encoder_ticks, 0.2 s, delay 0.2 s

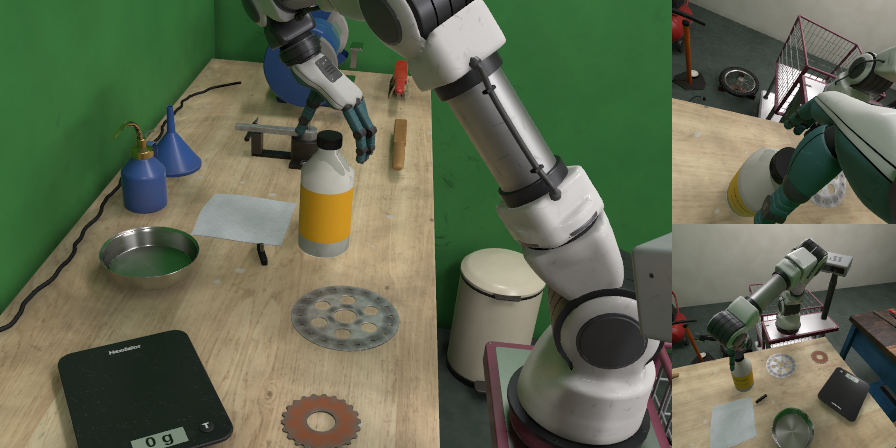R joints 3 34 -52 88 4 94 146, 629 -454 194, 4 -12 -99, -93 35 -8, 96, tips 14 -12 123, 21 105 124, 4 106 125, -13 107 122. Camera 541 660 666, 6 -87 -49, -99 -10 6
2086,2437,1459,3052,2096,3123,3713,96,14,-12,123,21,105,124,4,106,125,-13,107,122

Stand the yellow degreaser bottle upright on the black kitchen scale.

1994,2375,1449,3149,1977,2968,3669,96,15,-12,123,22,106,124,4,106,125,-13,107,122
